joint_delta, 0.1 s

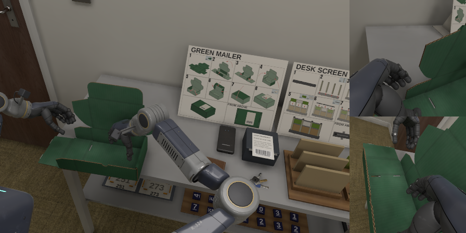R joints 40 98 -80 85 106 -63 -2, 531 -73 847, -10 10 -99, 65 76 1, 81, tips 15 -2 124, 21 94 125, 4 95 125, -12 94 122, -28 96 106. L joints 22 58 -14 72 57 -93 19, 610 148 840, -15 -68 -72, -99 15 6, 51, tips 15 -13 125, 21 -79 125, 4 -79 126, -12 -79 121, -27 -80 109. Torso joints 340. Base. Camera -58 -279 1568, 73 4 -68, 12 -99 6

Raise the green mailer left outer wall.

R499500500500499500497492t500501500i500499500m500499500r500499500l500499500 L498500498499493507502487t501486498i500508499m500504499r500500500l500500500 B500500500
